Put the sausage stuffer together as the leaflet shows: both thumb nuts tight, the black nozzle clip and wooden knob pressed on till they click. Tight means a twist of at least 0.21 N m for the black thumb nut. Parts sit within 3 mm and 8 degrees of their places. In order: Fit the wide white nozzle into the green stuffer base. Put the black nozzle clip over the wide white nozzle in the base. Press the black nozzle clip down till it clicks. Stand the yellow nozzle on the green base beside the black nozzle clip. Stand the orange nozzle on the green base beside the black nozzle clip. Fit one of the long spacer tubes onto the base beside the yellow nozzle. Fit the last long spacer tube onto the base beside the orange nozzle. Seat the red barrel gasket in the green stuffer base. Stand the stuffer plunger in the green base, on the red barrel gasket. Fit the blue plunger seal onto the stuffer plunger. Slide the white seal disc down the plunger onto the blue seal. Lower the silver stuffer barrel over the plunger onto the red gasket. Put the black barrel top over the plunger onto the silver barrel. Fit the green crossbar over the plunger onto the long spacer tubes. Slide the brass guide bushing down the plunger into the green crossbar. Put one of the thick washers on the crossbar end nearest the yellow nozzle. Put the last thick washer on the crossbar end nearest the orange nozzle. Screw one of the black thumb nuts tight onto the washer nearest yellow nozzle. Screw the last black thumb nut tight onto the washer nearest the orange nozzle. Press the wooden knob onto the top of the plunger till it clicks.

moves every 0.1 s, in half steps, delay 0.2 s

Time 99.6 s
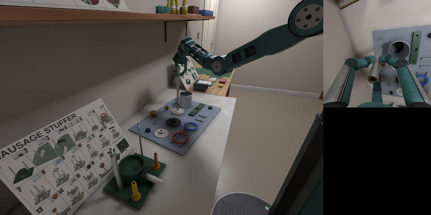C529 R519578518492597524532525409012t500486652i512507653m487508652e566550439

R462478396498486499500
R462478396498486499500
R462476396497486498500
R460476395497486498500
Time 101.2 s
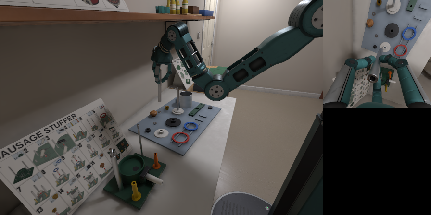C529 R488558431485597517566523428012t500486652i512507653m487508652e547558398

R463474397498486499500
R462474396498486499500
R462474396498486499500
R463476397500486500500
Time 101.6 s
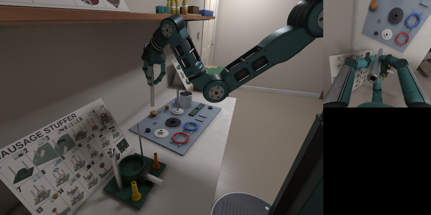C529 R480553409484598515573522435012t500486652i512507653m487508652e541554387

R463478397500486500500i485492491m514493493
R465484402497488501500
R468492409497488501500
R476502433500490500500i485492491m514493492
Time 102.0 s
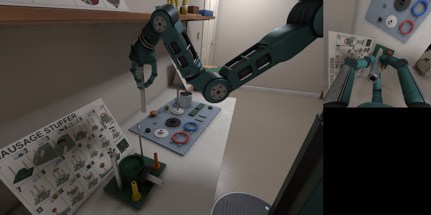C529 R472549388483598513579521442012t500486652i512507653m487508652e537548375

R485512460500492500500
R495516482i485492491m514493492
R499514494
R500508500i485492491m514493492
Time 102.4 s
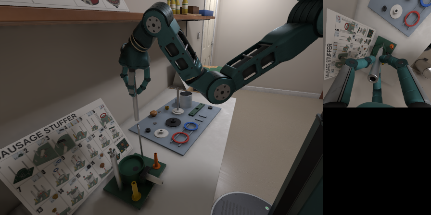C529 R468550378483598512582521446012t500486652i512507653m487508652e537547370

Ri485492491m514493492
Ri485492491m514493492
Ri485492491m514493492
Ri485492491m514493492
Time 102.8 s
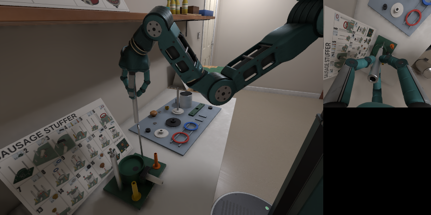C529 R468552377482598511582521446012t500486652i512507653m487508652e537547370

Ri485492491m514493492
R502500501i485492491m514493492
Ri485492491m514493492
R502500501i485492491m514493492
Ri485492491m514493492
Ri485492491m514493492
Ri485492491m514493492
Ri485492491m514493492
R499500502501500498500i485492491m514493492
R496504502503500495500i485492491m514493492
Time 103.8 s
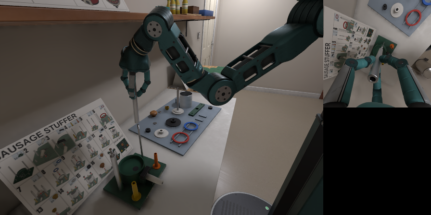C529 R468552378482598511582521446012t500486652i512507653m487508652e537548370

R496508502i485492491m514493492
R497512501500500496500i485492491m514493492
R500514500i485492491m514493492
R500514500500500500500i485492491m514493492
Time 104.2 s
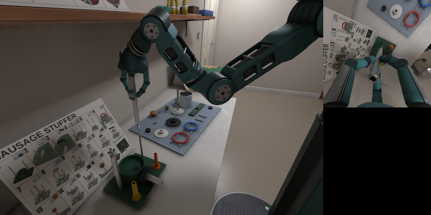C529 R468554378485598513582519447012t500486652i512507653m487508652e537547370

R500512500i485492491m514493492
R500508500i485492491m514493492
Ri484492491m514493492
Ri484492491m514493492
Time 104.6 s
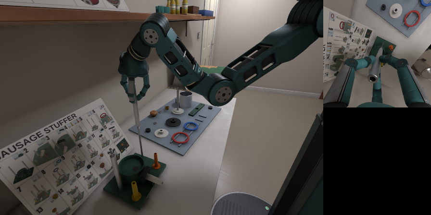C529 R468556378485598513582519447012t500486652i512507653m487508652e538548370

Ri485492491m514493492
R502500501t500509496i484492491m514493492
R502506501i484492491m514494492
R500526500i484492491m514494492
R500552500i484492491m514494493
R500576500i484492491m514494493
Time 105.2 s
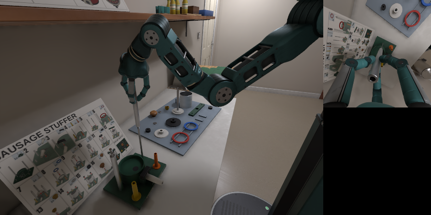C529 R468557378485598513582519447012t500486652i512507653m487508652e539550370

R500590500i484492491m514494493
R500598500i484493491m514494492
R500598500i484493491m514493492
R502598501i484493491m514494492
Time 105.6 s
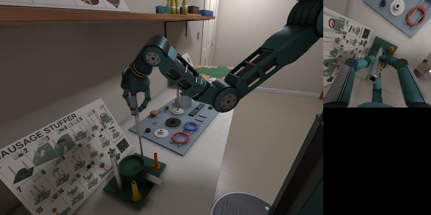C529 R468573378486598513582519447012t500486652i512507653m487508652e545558371

R502594501i484493491m514494493
R502586501i484493491m514494493
R500574500i484493491m514494493
R500554500i484493491m514494493
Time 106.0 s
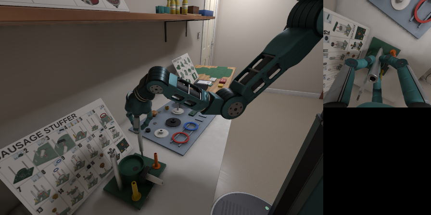C529 R468594378486598513582519447012t500486652i512507653m487508652e552565373

R500534500i484493491m514494493
R500518500i484493491m514494493
R500510500i484493491m514494492
R500504500i484493491m514494492
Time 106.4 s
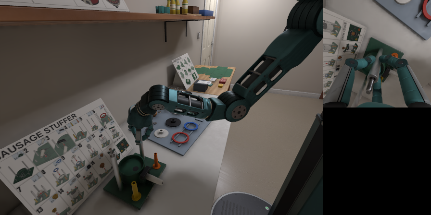C529 R468604378486598513583519447012t500486652i512507653m487508652e554566373

Ri484493491m514494493
Ri484493491m514494493
Ri484493491m514494493
Rt500506497i489495494m510496495
Rt500501499i497499499m502499499
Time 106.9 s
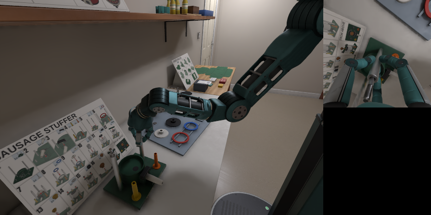C529 R468605378485598513582519447014t500485652i513508653m486508652e554566373

Rt500499500i501500500m499500500
Rt500499500i501501500m499501500
Rt500498500i502501500m499501500
Rt500498500m498501500
Rt500493500i506504500m494503500
Rt500493500i507504499m494504500
Rt500494500m496502500
Ri503502500m498501500
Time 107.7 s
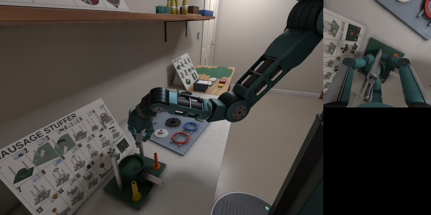C529 R468605378485598513582519447026t500479652i518511653m481511652e554566373

R500494500
R500472500
R500448500
R500426500
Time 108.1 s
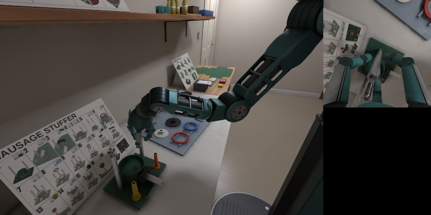C529 R468603378485598513582519447032t500476652i521512653m479512652e554566373

R502422501
R500432500
R500454500
R500476500
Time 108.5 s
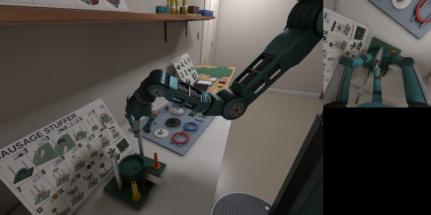C529 R468588378485598513582519447032t500476652i521512653m479512652e550563372

hold
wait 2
Rt500495502i504502501m496502502
Rt500478505i518510504m481511505
Rt500462504i536521504m463521504
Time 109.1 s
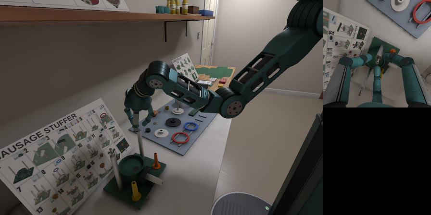C529 R468585378485598513582519447032t500476652i522512653m479512652e549562372

Rt500452500i545526499m455526499
Rt500461495i536521495m464521495
Rt500476495m480512495
Rt500489497i508505497
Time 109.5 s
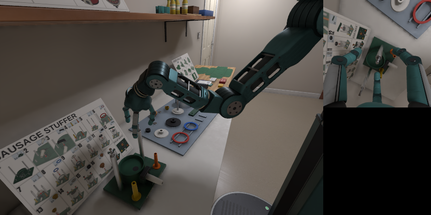C529 R468585378485598513582519447121t500432657i560534657m440535657e549562372

Rt500496499
hold
hold
R512498507498506499500t500509500i496498500m503498500
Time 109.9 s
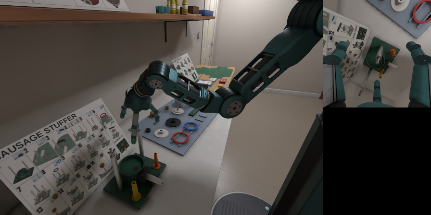C529 R468585378485598513582519447148t500415653i573542652m427542653e549562372

R522496514498512499500t500513500i491495500m508495500
R529498518498514499500t500512500i490494500m509495500
R530500519498516499500t500508500i490494500m509495500
R532506520497518498500t500505500i490494500m509495499
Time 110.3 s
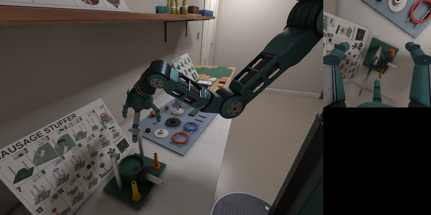C529 R471585380486598513580518442136t500425653i567538653m433539653e550563373

R532512520497520498500t500505500i490494500m509495499
R532516520497522498500t500505500i490494500m509495500
R530520519497522498500t500506500i490494500m510494500
R532522517496522500500t500507500i490494500m510494500
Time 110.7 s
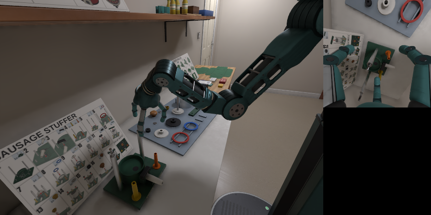C529 R477586384489599512571516432113t500433653i555531653m444532652e553566374

R532524517496522500500t500508500i490494500m510494500
R530526519497522498500t500508500i490494498m510494500
R529528518497522498500t500508500i490494493m510494496
R530530519497522498500t500508500i490494489m510494491
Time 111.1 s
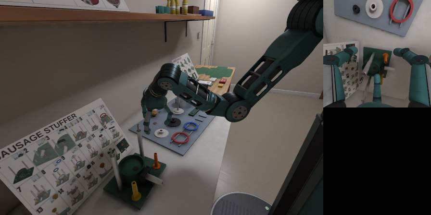C529 R484591388491599510560514421089t500442653i543525653m455526653e557569376

R529528518497522498500t500508500i489494486m510494487
R529528518497522498500t500511495i490494490m510494488
R529528518497522498500t500512491i491495495m510494492
R530530519497522498500t500512488i493496498m509495496
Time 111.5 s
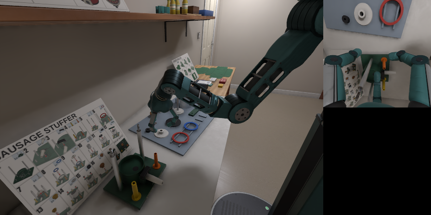C529 R490597392494599509546511412062t500452653i529517640m469518642e561572378

R532530517497522498500t500512488
R532528517497522498500t500510492
R530528519497522498500t500508496
R530528519496522500500t500506499
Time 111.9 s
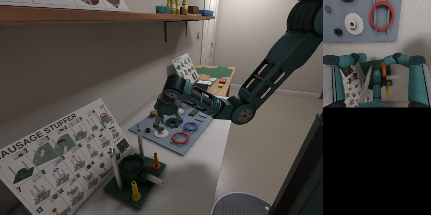C529 R497603395496600507532508406037t500468639i521512636m479512637e565574379

R530530519496522500500t500505500
R530530519497522498500t500497501i493496497m507496497
R530530519497522498500t500502500i499500500m501500500
R529530518497522498500
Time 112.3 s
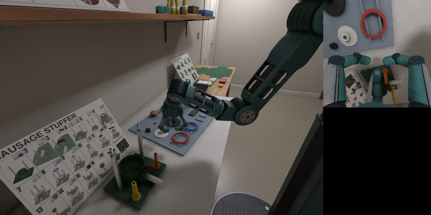C529 R503609399497600505516505401031t500476637i521512636m479512636e569577381

R529530518497522498500
R525532516497520498500
R523534512496520500500
R520534510498518499500
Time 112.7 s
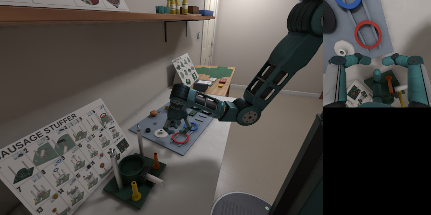C529 R509616403499600502501502400029t500477637i519511636m481511636e573578383

R514530509498514499500
R507524504498510499500
R503520502
R502514501500502500500
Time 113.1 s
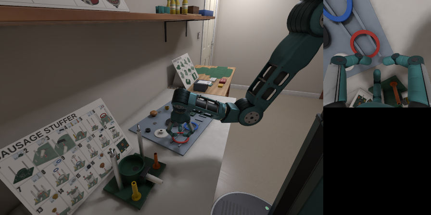C529 R512622405500600500489500401029t500477637i520511636m480511636e575579384

R500512500
R500508500
R500506500
R500504500
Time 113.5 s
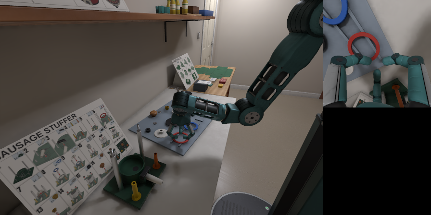C529 R513625405500600500487500401029t500477637i520511636m480511636e575579384

hold
hold
hold
R500520500
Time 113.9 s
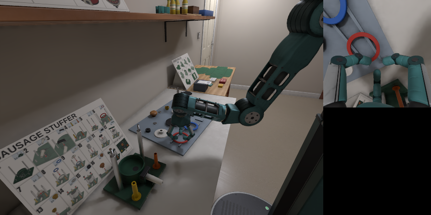C529 R513626405500600500487500401029t500477637i520511636m480511636e575579384

R500540500
R500546500
R500534500
R500522500
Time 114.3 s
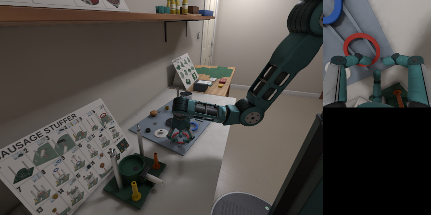C529 R513632405500600500487500401029t500477637i520511636m480511636e576580384

R500514500
R500508500
hold
hold
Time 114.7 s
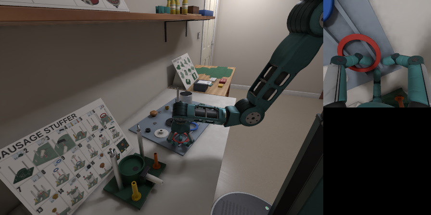C529 R513636405500600500487500401029t500477637i520511636m480511636e576580384

hold
Rt500505499i496498500m504498500
hold
Rt500504500i496498500m504498500
Rt500503500i496498500m504498500
Rt500503500i496498500m504498500
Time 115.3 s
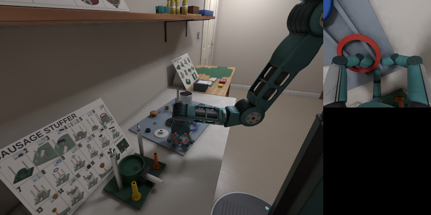C529 R513636405500600500487500401022t500481636i517510636m483510636e576580384

Rt500504500i496498500m504498500
Rt500504500i496498500m504498500
Rt500504500i496498500m500500499
Rt500500499i499499499m501499499
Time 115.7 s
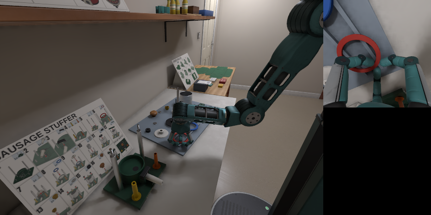C529 R513636405500600500487500401014t500485636i513507636m487508637e576580384

Rt500501498i497498497m504498497
Rt500502498
Rt500502499m503498498
hold
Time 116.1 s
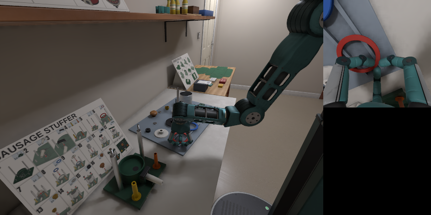C529 R512636405500600500487500401012t500485636i512507636m488507636e576580384

hold
R503496499
R503494499t500502499m504498498
R500488500m503498498
R500484500
R499476502
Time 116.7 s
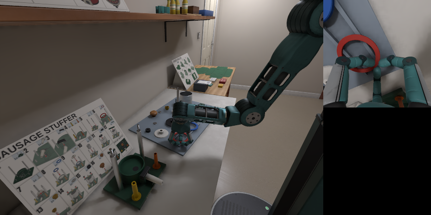C529 R513635405500600500487500401011t500485636i511507636m489507636e576580384

R497466501498498499500
R484444499495486497500
R470424495492474495500
R455414488492466495500t500503499i499498500m502499500
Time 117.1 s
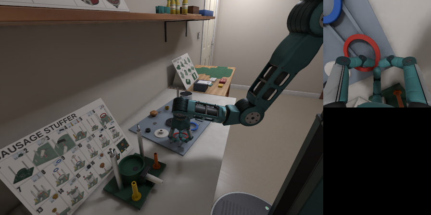C529 R512627405501600499491499400009t500485636i511506635m489506635e575579384

R443414481492464495500i499498500
R440416472490464494500t500503498i499498500
R440416467490464494500i498498499m502498499
R441416463490464496500t500504497i498498499m502498499
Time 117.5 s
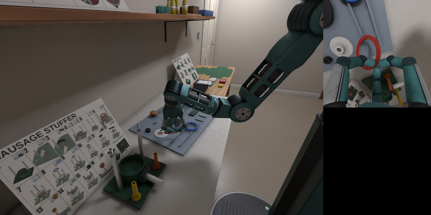C529 R501610401506600493516492402008t500486637i510506635m490506636e563573385

R442416461492464497500
R446416459492464497500i499498499m502498499
R447418457494464499500i499498499
R447422453494462499500i499497499
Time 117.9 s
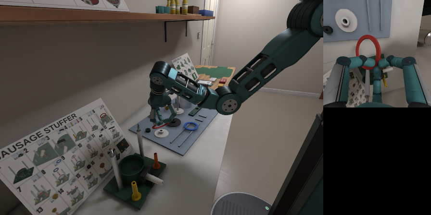C529 R489592393512599489540486410008t500486637i510506635m490506636e549562383

R446424450496462500500i499497499m501498498
R450428448496462500500i499497500m501498499
R453434447494464501500i499497500m501498499
R455444444494464501500i499497500m501498499
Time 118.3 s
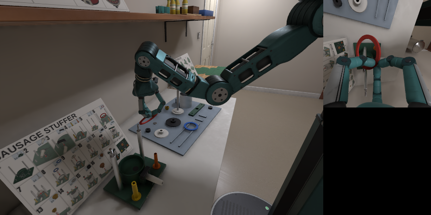C529 R479576383516598490563482424008t500486637i510506636m490506636e538550378

R457454440496464502500i499497499m501498499
R463478439498462503500i499497499m501498499
R471504441497464505500i499497499m501498499
R482542449497464505500i499497499m502497499
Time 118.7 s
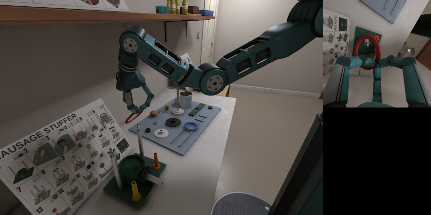C529 R470567371518598492581481444008t500486637i510506636m490506636e531539373

R493572458499464506500t500505496i498496498m502497498
R502596471499466506500i498496498m502497498
R508604484499470506500i498496498m502497498
R510608492499472506500i498496498m502497498
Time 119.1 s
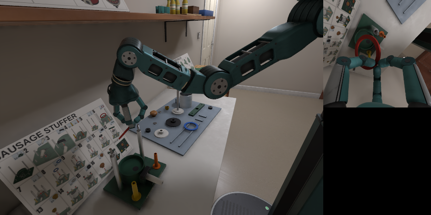C529 R468580361516599495593483467008t500486637i510506636m490506636e535544369

R510608495500474507500i498496498m502497498
R509596496501480506500i498496498m502497498
R507582500500486504500i498496499m502497498
R503558499498492503500i498496499m502497499
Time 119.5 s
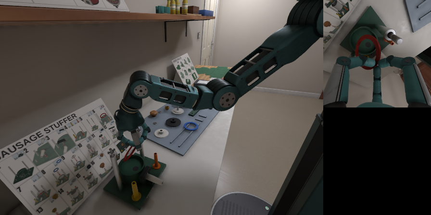C529 R469602360513599498598487485008t500486637i510506636m490506636e543555370

R502540501499496502500i498496499m502497499
R499522502i499497499m501497499
R500516500t500504497i499498499m500498499
Ri499498499m500498499
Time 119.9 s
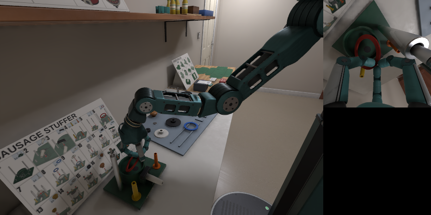C529 R470611360512599498599488489008t500486637i510506636m490506636e545557371

Ri499497499m500497499
Ri499497498m501497498
Ri499497499m500497499
R499504502t500505497i498497499m501497498
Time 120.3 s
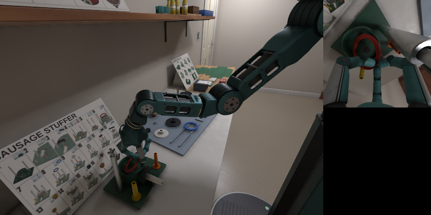C529 R470612360512599498599488489008t500486636i510506636m490506636e545558371

R499516502i498496499m502496498
R499530502i498496498m502496498
R500536500t500504498i499497499m500497499
R500532500503500499500i499497498m500497498
